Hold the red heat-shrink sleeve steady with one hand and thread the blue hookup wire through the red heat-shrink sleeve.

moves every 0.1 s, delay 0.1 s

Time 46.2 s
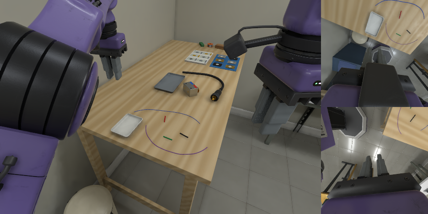C538 R550556308500600500500500600018e599523244 L466565374502600507597500476018e472521287

R517536525500521500500 L523530514e496503507
R517536525501521500500 L522530514502499499500e495504509
R517536525501521500500 L522530515502499499500e495504510
R517535525501521500500 L522530515503498499500e498507511
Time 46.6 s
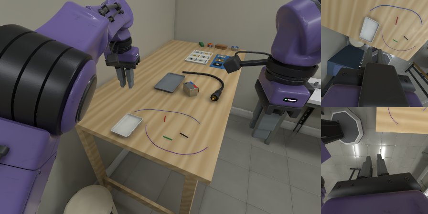C538 R556569317500600500527500596018e602528249 L474576379502600509597501477018e471522290

R517535525500521500500 L522530515503498499500e499508512
R517535525500521500500 L522530514e502511513
R517536525500521500500 L523529515502498499500e506513513
R516536525501522500500 L522530515503498499500e508515513
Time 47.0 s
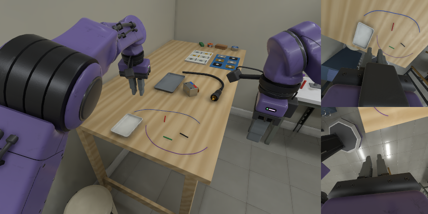C538 R562582326500600499552501585018e605534254 L482588385502599512598500479018e470525294

R516536525501522500500 L523531515e505516514
R517535525501521500500 L522530514503499500500e504517515
R517535525501521500500 L522530515502499500500e506520515
R517536525500521500500 L522530515502498499500
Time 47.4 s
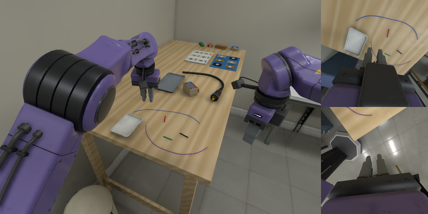C538 R568595335500600500573501568018e605541259 L491599390502599515598501481018e472531300

R517536525500521499500 L522530515502498499500
R517536525500521499500 L522530515503498499500
R516535525501521500500 L522530514
R516535525501521500500 L522530514503499499500
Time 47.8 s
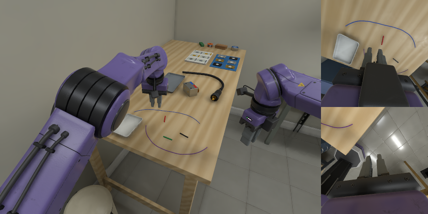C538 R574609344500600499589500546018e604548266 L499610396502598517599500484018e476540306

R516534524501521500500 L522529514503498499500
R514528520501518500500 L518525512
R510521515501513500500 L513518509
R505511509501507500500 L507510505
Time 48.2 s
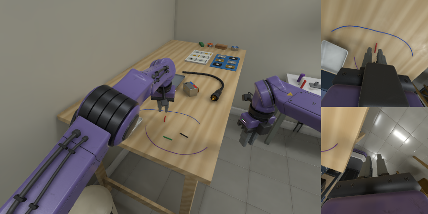C538 R580621352500600500597501522018e602556271 L506620400503598520599500486018e478551310

R502505504 L503504502
hold
hold
hold
L500505500
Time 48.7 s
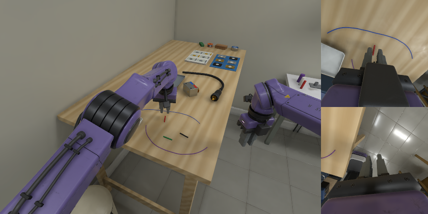C538 R581623354500600500598500518018e601558273 L507622401503598520599500486018e478554312

L500511499
L500518499
L500521499
L501519500
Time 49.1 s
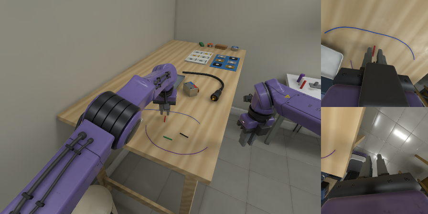C538 R581623354500600500598500518018e601558273 L507625401503598520599500486018e479555312

L500515500
L500510500
L500506500
hold
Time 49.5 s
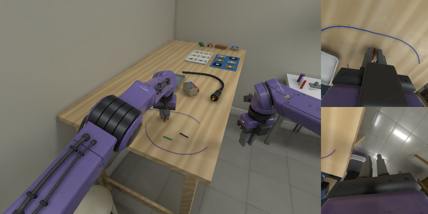C538 R581623354500600500598500518018e601558273 L508632401503598520599500486018e479558313

L500501500
hold
L500501500500500500489
hold
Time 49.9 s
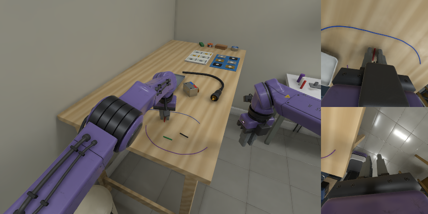C538 R581623354500600500598500518018e601558273 L508632401503598520599500486018e479558313

hold
L500501500500500500497
hold
L500502500500500500504
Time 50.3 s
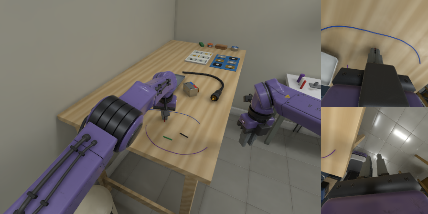C538 R581623354500600500598500518018e601558273 L508632401503598520599500486003e479558313

hold
hold
hold
hold
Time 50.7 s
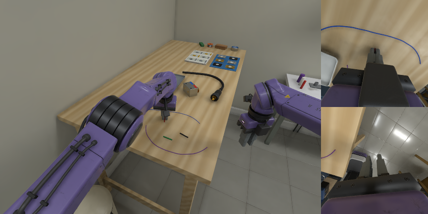C538 R581623354500600500598500518018e601558273 L508632401503598520599500486004e479558313

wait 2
Le492498504
Le486496506
Le481496508
Le481498509
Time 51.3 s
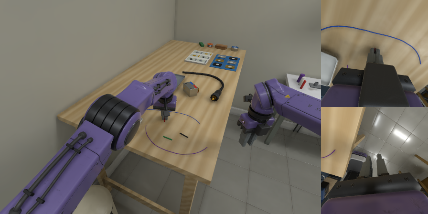C538 R581623354500600500598500519018e601558273 L508632401503598521599500486004e477557314

Le480500509
Le480501509
Le480503509
Le481505509
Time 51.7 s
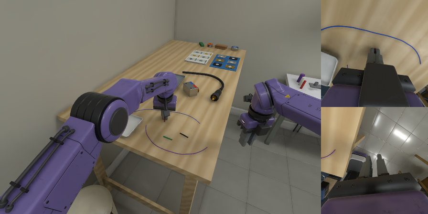C538 R581623354500600500598500519018e601558273 L508632401503598521599500486004e470557317

R500500500 Le481508509
Le481510509
Le482511508
L500498500
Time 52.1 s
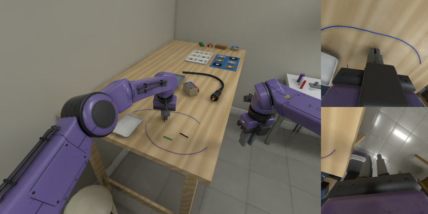C538 R581623354500600500598500518018e601558273 L508632401503598521599500486004e464559320

L501493499e492501502
L507486494500498500500e497493498
L516481486500495500500
L526482477500493500500
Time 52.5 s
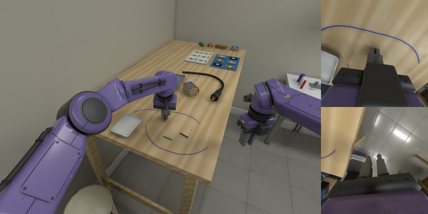C538 R581623354500600500598500518018e601558273 L508630400503598520599500486004e460560321

L535487468500491500500
L540492464500489500500
L543497462500488500500
L543501462500488500500
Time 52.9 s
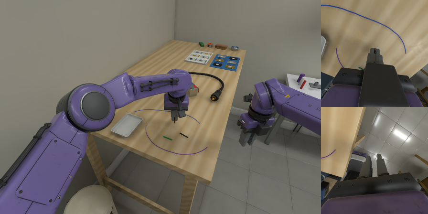C538 R581623354500600500598500519018e601558273 L520625390501598521600500497004e465552317

L542505462500489500500e526496487
L539509464499490500500e523502489
L535512468499491500500e521507492
L526513477500493500500
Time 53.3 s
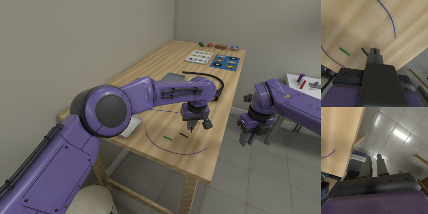C538 R581623354500600500598500518018e601558273 L535626376497598521599500512004e475550312

L515513486500496499500
L506510495
L501508499
hold
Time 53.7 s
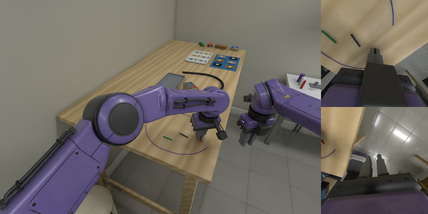C538 R581623354500600500598500518018e601558273 L542631370496598521598500518004e479553311

L500502500500500500510
hold
hold
hold
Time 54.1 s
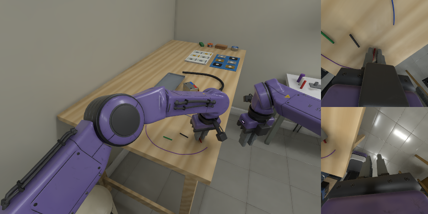C538 R581623354500600500598500518018e601558273 L542632370496598520598500518014e480553311

hold
L500495500
L500489501
L497484507502502500500
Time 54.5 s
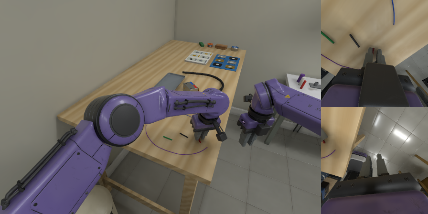C538 R581623354500600500598500518018e601558273 L542632370496598520598500518014e480553311

L494483514503505500500
L489486526506509500500
R498500501 L486492536508512499500
R490500503 L483496542510514499500
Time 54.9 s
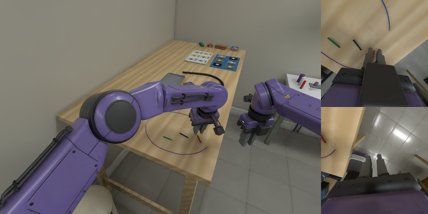C538 R581623354500600500598500518018e601558273 L540626375498597524599499513014e478551311

R479500506 L482498544510515499500
R465500510 L482498545510515499500
R455500514 L482498545510515499500
R448500516 L481498545511515499500
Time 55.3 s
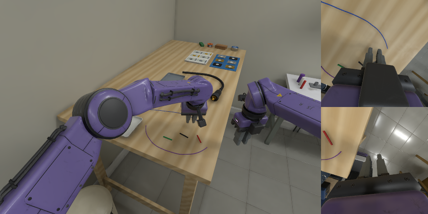C538 R574623356500600500598500519018e597558276 L534625390504593535600497494014e473553315

R446500517 L482497544511515499500
R446500516 L483497544511515499500
R449499515 L484497541510514499500
R458500513 L487498534508512499500
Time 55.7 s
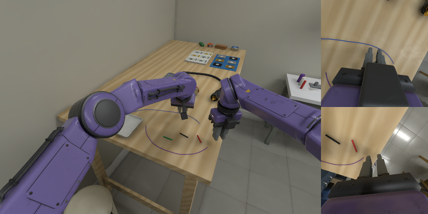C538 R555623362500600500598500518018e582561283 L528624407513588545597498475014e468559318

R470500509 L490498525506508499500
R484500505 L495499514504505500500
hold
hold
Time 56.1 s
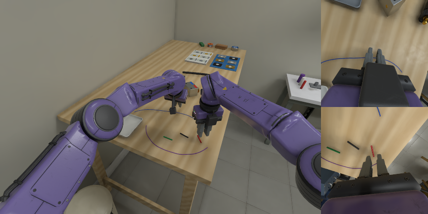C538 R543623366500600500598500518018e570564286 L524623417520584550593500464014e467565320

R500500500500500500500
hold
hold
R500505500
